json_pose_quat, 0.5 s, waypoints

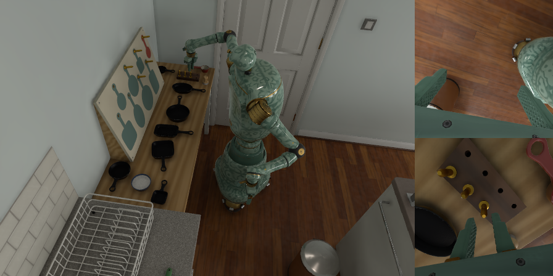R 311 -618 884, 1 -1 -100, -77 -63 0, 25. L 159 457 696, 2 -1 -100, -24 -97 0, 110. Base. Camera 665 1319 2218, -18 -65 -73, -98 22 4
{"right": {"position": [0.311, -0.618, 0.884], "rotation": [0.002, 0.904, -0.428, 0.004], "gripper": 0.025}, "left": {"position": [0.159, 0.457, 0.696], "rotation": [0.002, 0.993, -0.121, 0.010], "gripper": 0.110}, "base": [0.000, 0.000, 0.000]}

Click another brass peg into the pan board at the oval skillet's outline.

{"right": {"position": [0.312, -0.618, 0.819]}}
